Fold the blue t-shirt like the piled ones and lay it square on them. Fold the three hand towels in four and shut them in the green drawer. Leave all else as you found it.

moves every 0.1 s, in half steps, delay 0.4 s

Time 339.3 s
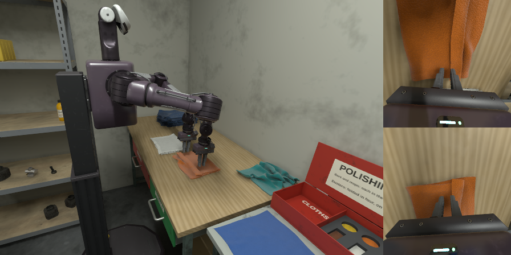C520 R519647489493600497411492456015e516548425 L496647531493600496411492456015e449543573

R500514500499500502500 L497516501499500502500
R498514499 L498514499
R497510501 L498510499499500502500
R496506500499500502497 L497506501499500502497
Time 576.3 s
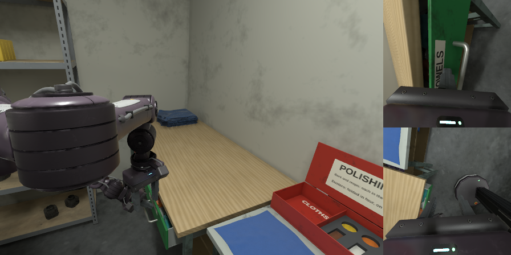C520 R470608367500600501433500425053e468524296 L458676440567568531438573472000e348591446

L523494512501500496500
L523494512
L523494512
L523492512
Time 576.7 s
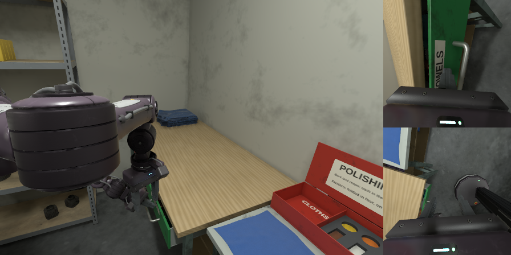C520 R470608367500600501433500425053e468524296 L461676441567568531438573472000e350591446

L523492512
L523492512
L523492512
L521492510
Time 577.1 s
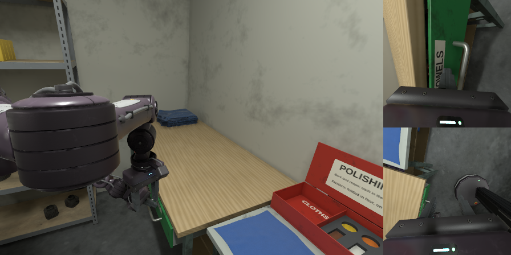C520 R470608367500600501433500425053e468524296 L463676442567567531439574472000e352590444

L523492512503502494500
L528492514
L501500501500500500500
hold
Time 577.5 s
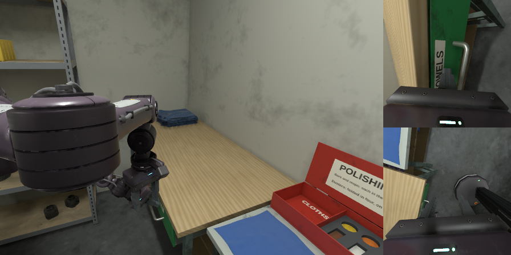C520 R470608367500600501433500425053e468524296 L465676443567568531438574472000e354590443

hold
hold
L503500500
hold
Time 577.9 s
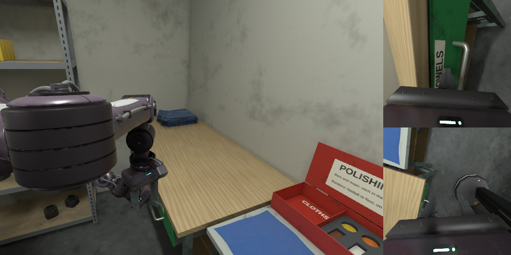C520 R470608367500600501433500425053e468524296 L465676443567568531438574472000e354590443

hold
L499498499
L492494494
L479484487
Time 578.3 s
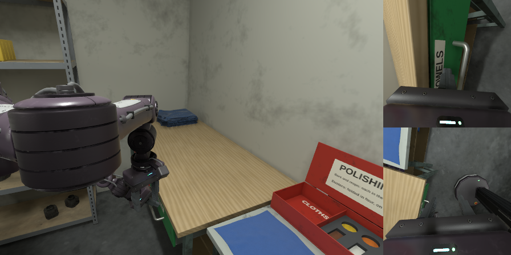C520 R470608367500600501433500425053e468524296 L465676443567568531438574472000e354590443

L463474483499500501500
L455466480
L449462480499502501511
L445460481497502506500
